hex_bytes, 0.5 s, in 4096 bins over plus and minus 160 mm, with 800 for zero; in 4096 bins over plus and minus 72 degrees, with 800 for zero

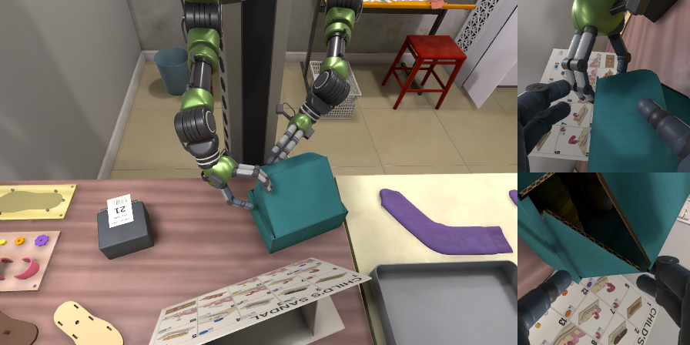R 22 644 418, 83 47 -30, 54 -81 22, 60, tips 0 -40 145, 12 37 147, -12 39 146. L 66 603 516, -59 24 -77, -18 89 42, 62, tips 0 40 146, 12 -39 147, -12 -39 147. Base. Camera 795, 3 79 61, 100 -4 0

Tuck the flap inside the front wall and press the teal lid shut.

8127F480680080080082E80080080080082580180080080069D84D8E680080080081B800800800800800800800800800800800800
